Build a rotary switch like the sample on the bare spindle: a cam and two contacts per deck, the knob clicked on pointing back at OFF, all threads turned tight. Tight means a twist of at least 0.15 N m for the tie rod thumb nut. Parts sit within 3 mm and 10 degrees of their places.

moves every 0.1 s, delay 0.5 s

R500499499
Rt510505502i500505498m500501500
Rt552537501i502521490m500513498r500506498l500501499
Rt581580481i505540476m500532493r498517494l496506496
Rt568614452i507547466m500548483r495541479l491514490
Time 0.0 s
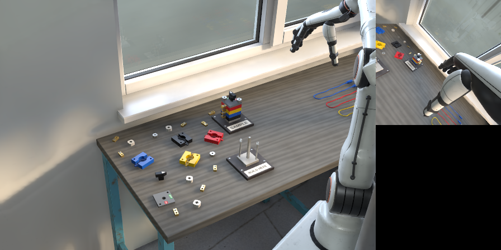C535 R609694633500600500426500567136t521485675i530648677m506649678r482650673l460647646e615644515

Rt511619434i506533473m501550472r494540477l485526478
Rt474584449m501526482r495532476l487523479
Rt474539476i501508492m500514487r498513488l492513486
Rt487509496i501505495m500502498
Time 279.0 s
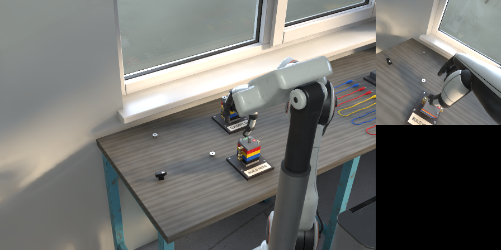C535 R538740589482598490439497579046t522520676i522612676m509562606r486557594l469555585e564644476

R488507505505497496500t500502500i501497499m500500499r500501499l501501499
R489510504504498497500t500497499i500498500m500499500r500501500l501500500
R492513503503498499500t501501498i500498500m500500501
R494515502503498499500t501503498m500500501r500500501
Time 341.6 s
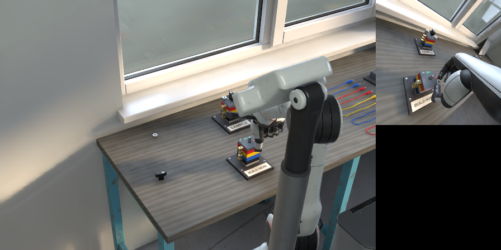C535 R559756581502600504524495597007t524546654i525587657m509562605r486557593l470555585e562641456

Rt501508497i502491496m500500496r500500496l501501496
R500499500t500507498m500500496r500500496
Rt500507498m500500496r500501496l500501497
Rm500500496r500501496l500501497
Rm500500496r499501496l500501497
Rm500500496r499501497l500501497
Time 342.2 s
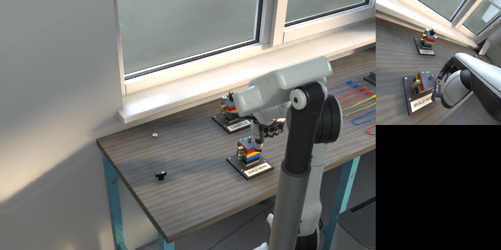C535 R559756581503600505524495597005t525547653i525586656m509562599r486557589l470556580e562641456

R500500500500500500500t500505498i501493497
Rt500502499i500498499m500500501r500500501l500500501
Rt500499500i500501500m500500503r501499502
Rt500499500i500502500
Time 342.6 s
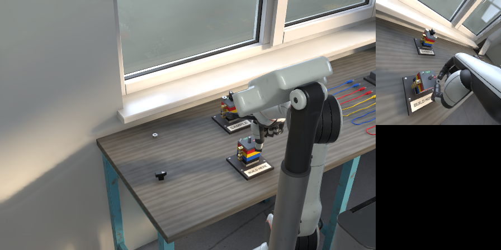C535 R559756581503600505524495597005t525548654i525585657m509562594r486557583l470558575e562641456

Rt500498500i500503500
Rt500497500i500503500
Rt500496500i500503500
hold
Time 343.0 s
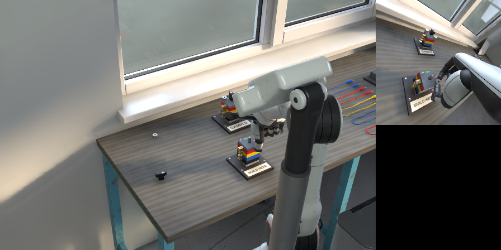C535 R559756581503600505524495597005t525547654i525585657m509562592r486558582l469558574e562641456

hold
hold
hold
Rt500499501
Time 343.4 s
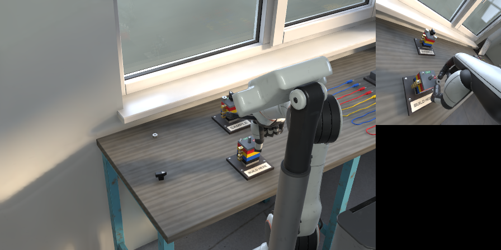C535 R559756581503600505524495597010t525544653i525589657m509562594r487557583l469558575e562641456

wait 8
R499499499500494500500t500500501
R499498499500488501500
R499497499500487501500
R500497500500489501500t500501500i500499500
R499498500501489501500t500502499
R499499500501489500500i500499499m500500502r500500502l501499502
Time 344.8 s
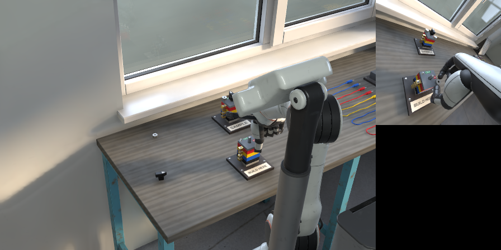C535 R559756581503600504523495597012t525543654i525590657m509562594r487557583l469558575e562641456

R500498500500489500500t499500500m500500506r499499503l501497504
R500498500500488501500m500500508l501497504
R500499500500487501500m499500508r500499503l501498504
R499500500500490501500r500500503
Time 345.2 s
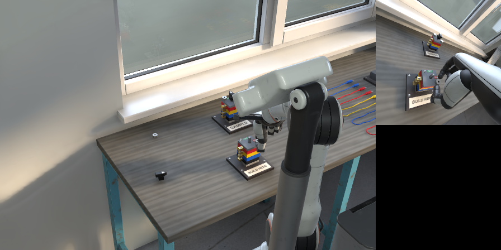C535 R559755581501600504505496600012t525543654i525590657m509562594r487557583l469558575e562641455

Rm500500503r500500503l500500503
R500500500500499500500r500500503
Rr500500503l500500502
Rl500501502
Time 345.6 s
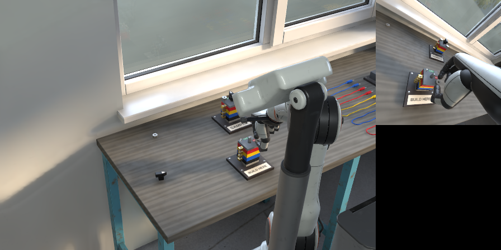C535 R559755581500600505487495599011t525544654i525590656m509562601r486556586l470555579e562641456

Rt500505500i500496500r499501503l500501502
hold
Ri500495500
Rt500498500i501495500
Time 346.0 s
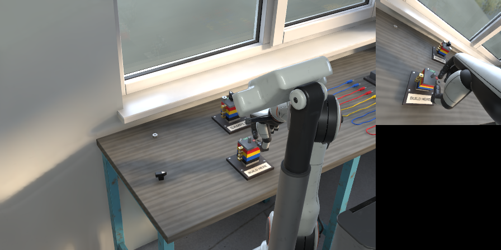C535 R559755581500600505481495598011t524543654i525590656m509562605r486556591l470555582e563641457

Ri501495500
Rt500502499i500498499r500500499
Rt501509497i501493496m500500497r500501496l501501497
Rt501514495i502488493m500500495r500500496l501501496
Rt502514494i503487493r500500496
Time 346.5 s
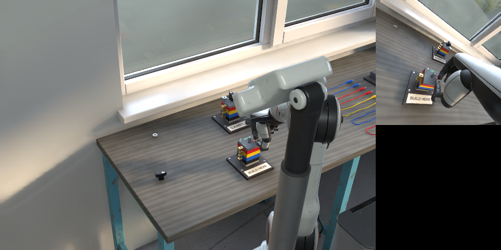C535 R559755581500600505481495598006t524547654i525586656m509562605r486557594l469555585e563641457

Rt502514494i503486493m500500495r500500496l501501496
Rm500500496r500501496
Rt501512495i501487494m500500496r500501496l501501497
Rt501508497i501492496m500500496r500501496l500501497
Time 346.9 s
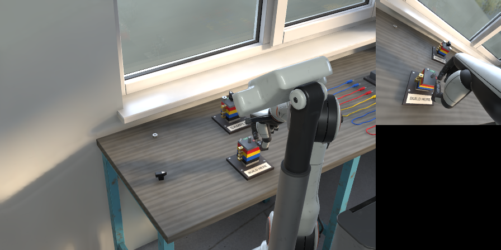C535 R559755581500600505481495598004t525548654i525584656m509562603r486557591l470556583e563641457

Rt501505498i501494498m500500496r500501496l500501497
Rm500500496r500501496l500501497
R500500499500503500500m500501496r500501497l500501497
R500500499500508500500r500502498
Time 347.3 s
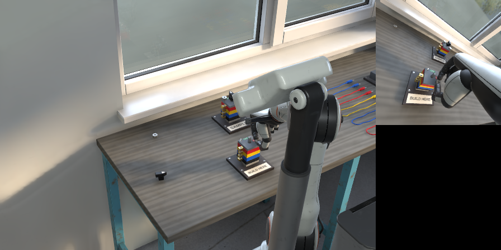C535 R559755581500600505481495598003t525548654i526583656m509562597r486557586l470557578e563641457

R500500499500511500500
R500500499500511500500t501508497i501492496m500501499r499502499
R500500499500511500500t501510496i501490495
R500500499500512500500t502512495i502488494
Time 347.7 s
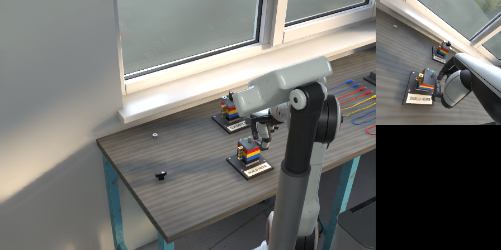C535 R559755581500600505481495598004t525548654i526584656m509562592r486558582l469559574e563641457

R500500499500512500500t502513495i502487494
R499500499500512500500t503514494i503486493
R499500499501512500500r500501499
R500500499501512499500
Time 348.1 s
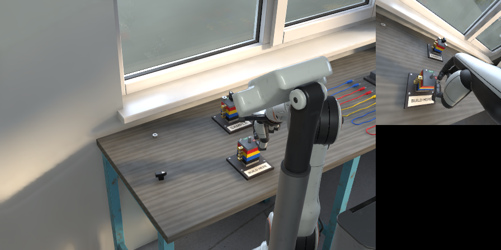C535 R558755581500600505497495600004t524548654i526583656m509563589r486560580l469560573e562641456

R499500499500512499500t505514494
R499500499500513500500
R499500499500513500500
R500500499500513500500
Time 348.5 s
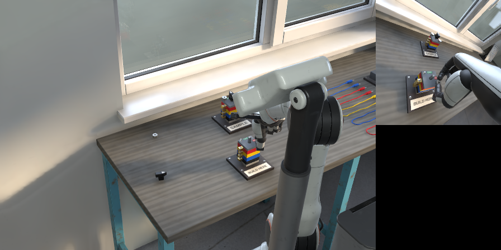C535 R558755581500600505515495599003t522549654i526583656m509564589r486561580l469560573e563641455

R500500499499513500500
R500500499499513500500
R500500499500513500500
R500500499500513499500
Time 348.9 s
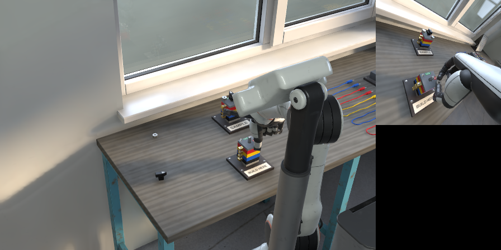C535 R558755581501600505533495594003t521549654i527583656m509564589r486561579l469560572e563641455

R500500499499512499500t507514494
R500500499499509500500
R500500499500506500500
R500500499500504500500
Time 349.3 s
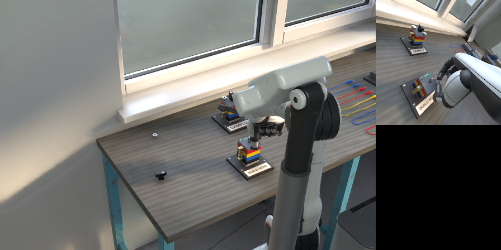C535 R558755581502600505550495586003t521549654i527583656m509564589r486561579l469560572e562641458

R501500499500504500500
R501500499500505500500t508514494i501487493
R500500499499505500500
hold
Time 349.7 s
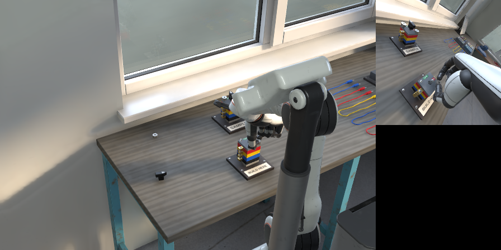C535 R558755581503600504562495578003t521549654i527583656m509564589r486561579l469560572e561642462

hold
R501500498
R500499499500500500500
hold
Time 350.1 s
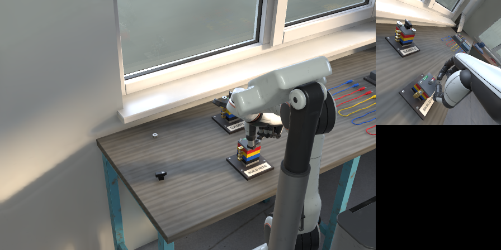C535 R558755581503600504566495575003t521549654i526583656m509564589r486561579l469560572e561642463

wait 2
Rt508514493
Rt504507497i501493497
Rt499500500i500499500
Rt500499500i500501500
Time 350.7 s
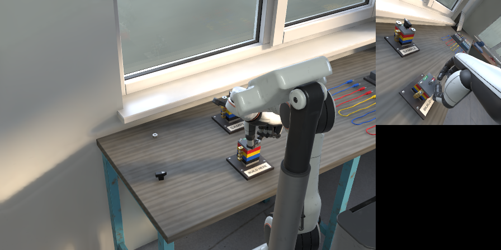C535 R558755581503600504567495574003t522549654i525583657m509564589r486561579l469560572e560642464

Rt500498500i500502500
Rt501498500i500502500
Rt501497500i500503500
Rt501496500i499505499m500499506r500498505l501497503
Rt501497501m500499508l500498504
Rt502498501m500499508r500497509l501497508
Rm499500508r500499506l500499505
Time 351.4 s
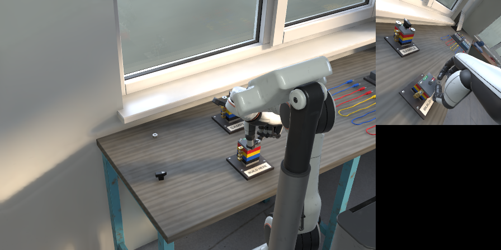C535 R558755581503600503567495574006t521547654i525585657m509564589r486561579l469560572e560642464

Rt501500500m499499508r500500505
Rm500499505r500500503l501500502
Ri500499500m500500503r500500503l501499504
Rr500500503
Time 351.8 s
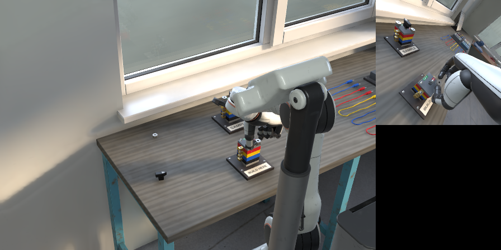C535 R558755581503600503567495574012t523543654i525590656m509563596r486559584l469557576e560642464

Rr500499502
R500496500t500497500i500503500
R500490500
R493483502m500500501
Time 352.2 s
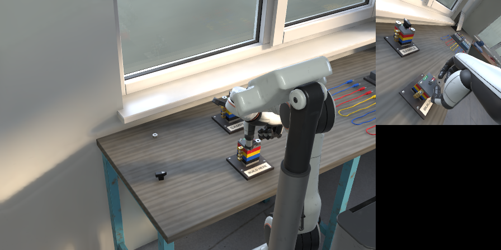C535 R558755581503600503567495574012t524543654i525591656m509561604r486558591l469556581e560642464

R482479507500499500500
R469482512500498500500
R459492516500498500500
R454501519500498500500
